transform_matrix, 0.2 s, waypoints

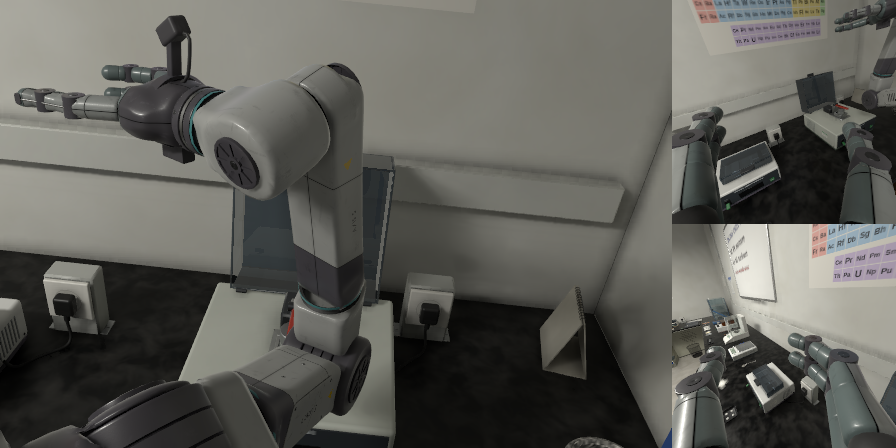R 364 -371 606, 98 16 -7, 16 -99 -4, 71, tips 0 -75 145, 12 13 148, -12 13 148. L 439 37 471, 36 -93 -7, -92 -34 -22, 126, tips 0 75 145, 12 -74 147, -12 -74 147. Camera -231 -146 813, 62 -60 -51, -65 -75 8
right matrix: 0.078 0.161 0.984 0.364 -0.031 -0.986 0.164 -0.371 0.996 -0.044 -0.072 0.606; gripper: 0.071; thumb: 0.000 -0.075 0.145; index: 0.012 0.013 0.148; middle: -0.012 0.013 0.148
left matrix: -0.177 -0.917 0.358 0.439 -0.143 -0.336 -0.931 0.037 0.974 -0.216 -0.072 0.471; gripper: 0.126; thumb: 0.000 0.075 0.145; index: 0.012 -0.074 0.147; middle: -0.012 -0.074 0.147

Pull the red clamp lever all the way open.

right matrix: 0.077 0.161 0.984 0.364 -0.030 -0.986 0.164 -0.371 0.997 -0.043 -0.071 0.606; gripper: 0.053; thumb: 0.000 -0.075 0.146; index: 0.012 -0.007 0.139; middle: -0.012 -0.007 0.139
left matrix: -0.178 -0.917 0.358 0.439 -0.143 -0.336 -0.931 0.038 0.974 -0.216 -0.071 0.471
